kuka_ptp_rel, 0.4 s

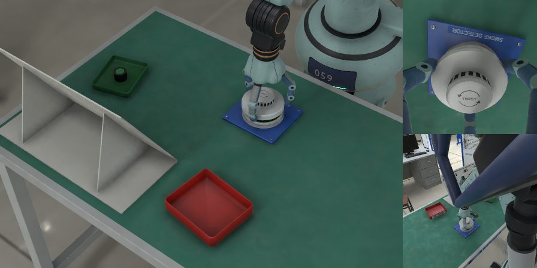R joints 8 8 121 2 40 -73, 370 -51 49, 0 0 -100, 45 89 0, 96, tips 0 -56 146, 48 28 147, -49 28 146. Torso joints 155. Base. Camera 1457 449 1172, -59 -37 -72, -51 86 -3

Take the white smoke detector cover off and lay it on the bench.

PTP_REL {A1 -6.42, A2 -3.05, A3 -1.97, A4 -1.96, A5 4.91, A6 7.81}
GRIP(81.2)
